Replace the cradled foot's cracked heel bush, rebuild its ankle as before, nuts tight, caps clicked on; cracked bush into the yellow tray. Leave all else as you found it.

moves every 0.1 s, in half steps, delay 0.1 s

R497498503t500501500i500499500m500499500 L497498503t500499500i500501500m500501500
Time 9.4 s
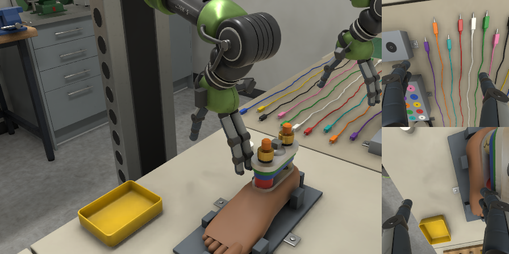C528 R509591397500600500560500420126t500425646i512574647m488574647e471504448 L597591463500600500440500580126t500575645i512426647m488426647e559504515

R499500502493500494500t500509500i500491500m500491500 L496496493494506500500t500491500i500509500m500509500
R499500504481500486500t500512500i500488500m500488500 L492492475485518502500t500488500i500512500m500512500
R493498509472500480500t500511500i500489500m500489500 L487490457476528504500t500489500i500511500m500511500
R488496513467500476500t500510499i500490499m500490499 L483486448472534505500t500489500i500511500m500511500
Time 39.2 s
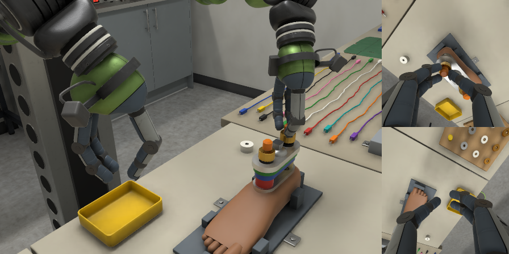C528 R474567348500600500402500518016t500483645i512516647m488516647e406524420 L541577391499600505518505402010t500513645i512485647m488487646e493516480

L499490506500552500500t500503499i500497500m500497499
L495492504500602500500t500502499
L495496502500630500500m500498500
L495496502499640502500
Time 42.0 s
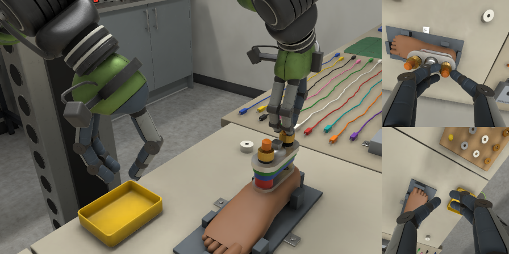C528 R474567348500600500402500518016t500483645i512516647m488516647e406524421 L541576392496600497575505566018t500518645i512483647m488483646e494506462

L501498503499644497500t500498500i500502500m500502500
L502498501499644497500t500493497i500506498m500505498
L500498500498644499500t500501501i500500501m500500501
L497500501498642499500
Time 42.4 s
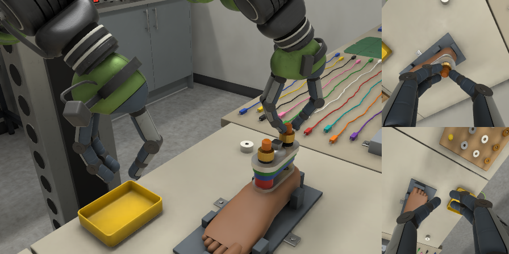C528 R474567348500600500402500518016t500483645i512516647m488516647e406524421 L541575392495600501599505489010t500514644i512487646m488487646e490513473

L497500501498634499500
L499506502498596499500t500501501
L502512501500552500500i500499500
L501516503
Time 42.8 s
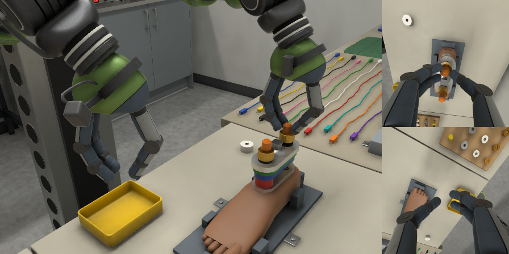C528 R474567348500600500402500518016t500483645i512516647m488516647e406524421 L541576392497600504569505428013t500516646i512486647m488485647e490516479

L499512502500498500500t500499500
L500510504499456502500
L499508506499412502500t500501500
L499508506501378503500
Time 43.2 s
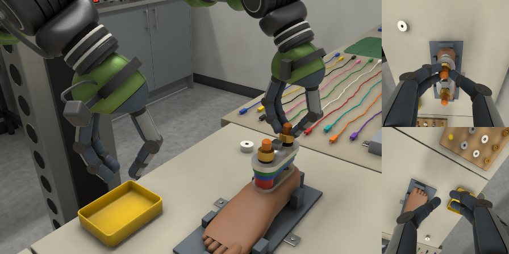C528 R474567348500600500402500518016t500483645i512516647m488516647e406524421 L541577391496600503574505433012t500515646i512486646m488485647e490515478

L499508506502362501500
L499506506503356499500
L498506508503352499500
L497506510501352498500
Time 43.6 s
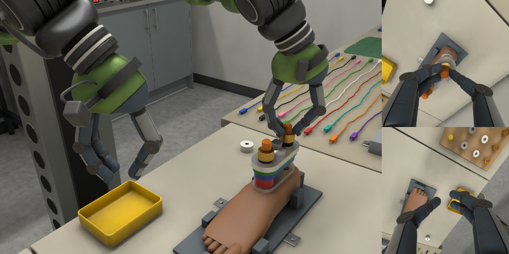C528 R474567348500600500402500518016t500483645i512516647m488516647e406524421 L541577391494600499600506503013t500516645i512486646m488485647e492510468

L497506510503352499500
L495506509503354499500
L495506509504354502500
L495506509504354502500
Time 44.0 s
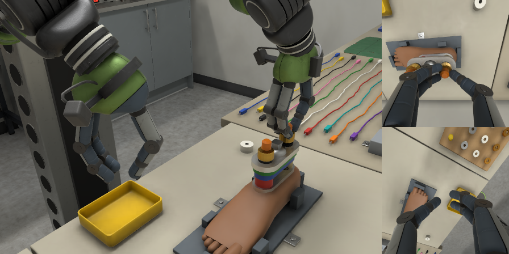C528 R474567348500600500402500517016t500483645i512516647m488516647e406524421 L541577392497600494564506577013t500516645i512486646m488485647e498501457

L494506508504354502500
L494506508502354501500
L493504505502354501500t500499501
L493506505501354503500
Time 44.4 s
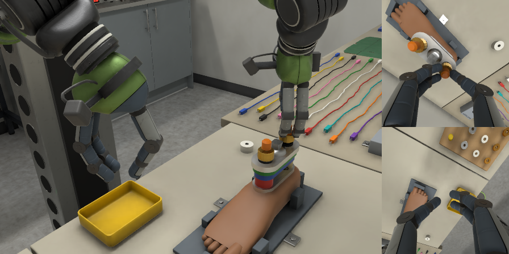C528 R474567348500600500402500517016t500483645i512516647m488516647e406524421 L541577392501600494486507599014t500516645i512486646m488485647e506490450

L493504505501354503500
L494506504501354503500
L495506504501354503500
L496506503499354502500
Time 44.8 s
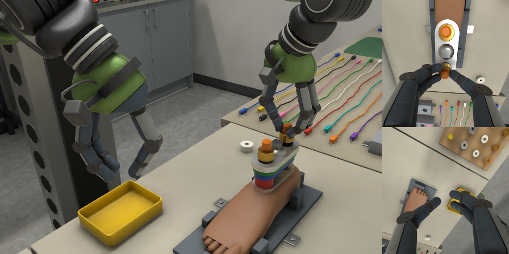C528 R474567348500600500402500518016t500483645i512516647m488516647e406524421 L540577392505600497417506556013t500515646i512485647m488485647e509493454

L496506503499354502500m500501499
L497506501499354502500
L499506502499354502500
L499506502499354502500
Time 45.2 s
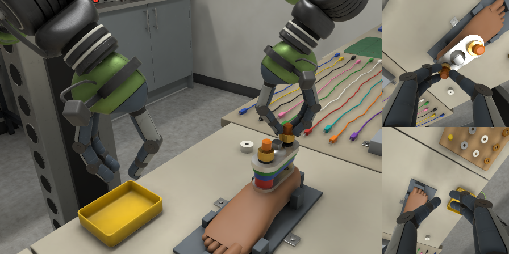C528 R474567348500600500402500518016t500483645i512516647m488516647e406524421 L540577391506600501403506476013t500515646i512485647m488485647e505504466

L499506502499356502500i500501500
L500506504500354500500m500502500
L500506504500354500500
L500506504500354500500t500501501i500502500
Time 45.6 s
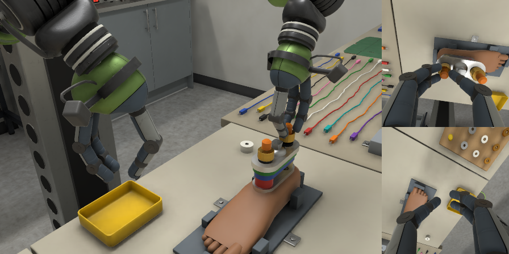C528 R474567348500600500402500518016t500483645i512516647m488516647e406524420 L541577391503600505453506412013t500515646i512485647m488485647e498513476

L500504504498360499500t500504500i500498500m500499500
L501498503496398500500t500506500i500496500m500497500
L499488502494442499500t500507500i500495500m500496500
L501486503
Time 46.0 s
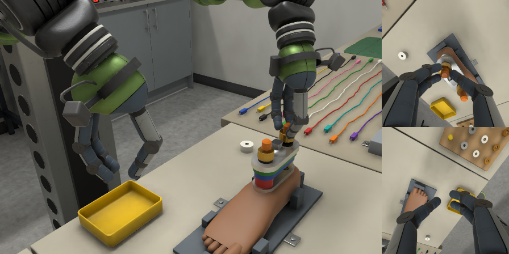C528 R474567348500600500402500518016t500483645i512516647m488516647e406524420 L541577391499600504522505403018t500519646i512483647m488484647e492516480

Lt500501500i500499500
Lt500498500
hold
hold
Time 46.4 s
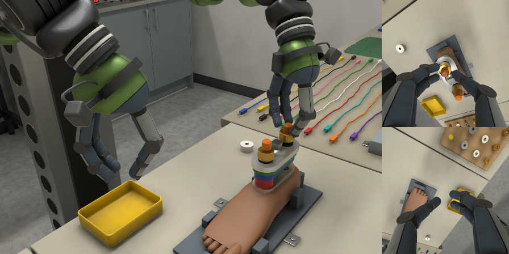C528 R474567348500600500402500517016t500483645i512516647m488516647e406524421 L541575391499600503528503404022t500521646i512481647m488482647e492516481

hold
hold
L499498502
L500498500
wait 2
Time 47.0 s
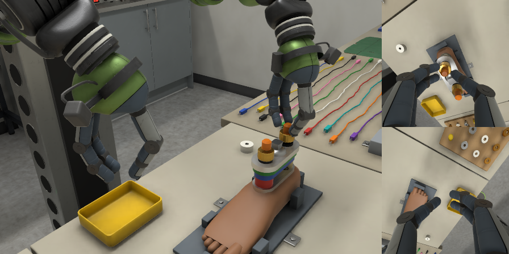C528 R474567348500600500402500518016t500483645i512516647m488516647e406524421 L541575391499600503528503404021t500520646i512481647m488482647e492516481

hold
L499502502
L498504504t500495500i500505500m500504500
Lt500494500m500505500
Li500506500m500505500
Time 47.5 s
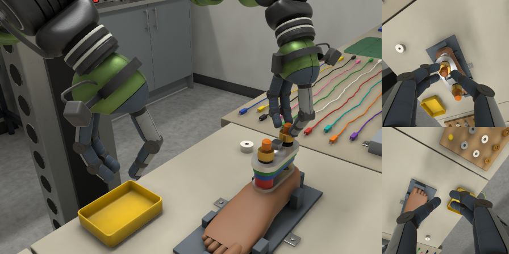C528 R474567348500600500402500518016t500483645i512516647m488516647e406524421 L541576391499600503528503404015t500516646i512484647m488484647e492516481

Lt500496499i500503499m500503499
Lt500499500i500501500m500501500
Li500501500m500501500
hold
